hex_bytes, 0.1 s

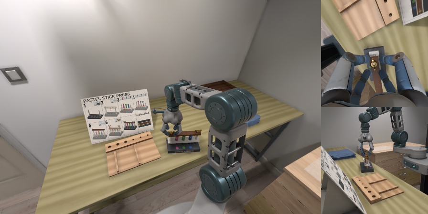R 62 572 520, 0 100 0, 76 0 65, 42, tips 0 -30 158, 30 0 158, 0 30 157, -30 0 158. Base. Camera 724, 0 61 79, 100 0 0

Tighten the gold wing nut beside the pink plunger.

8197DC74B7E68A17FFBF9800800800800800800800800800800800800800800800
